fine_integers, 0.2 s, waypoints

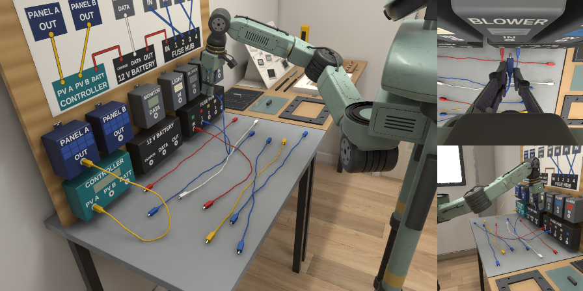R 792 -169 212, 25 0 -97, 0 -100 0, 12. Base. Camera 174 795 648, 45 -73 -51, -87 -49 -6
79182,-16924,21202,-31173,-45,-3885,1196,0,0,0

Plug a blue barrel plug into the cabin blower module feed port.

80484,-16853,21102,-31176,-45,-4054,0,-3,0,-1
